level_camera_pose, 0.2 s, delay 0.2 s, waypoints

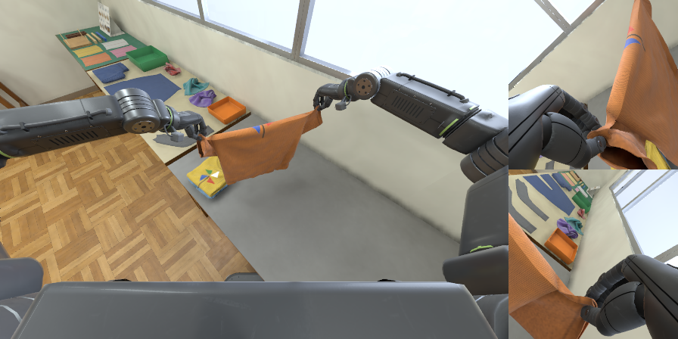R 238 379 548, -2 97 24, -55 -21 81, 0, tips 13 37 102, 18 47 105, 3 46 105, -11 42 102, -24 43 91. L -172 380 394, 6 99 10, -49 12 -86, 0, tips 13 -37 102, 17 -50 106, 4 -48 104, -11 -43 102, -23 -46 92. Base. Head 0 54. Camera 1587, 0 82 58, 100 0 0
R559595387498597524445479581000t500500500i500500500m500500500r500500500l500500500 L457595349506599510451512414000t500500500i500500500m500500500r500500500l500500500 B500500500 E500500

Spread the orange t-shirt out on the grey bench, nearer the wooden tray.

R557599392499596527442477578000t501512495i500492496m500497499r500501500l500501500 L459599342507599512452514413000t501490496i500511496m500503499r500499500l499499500
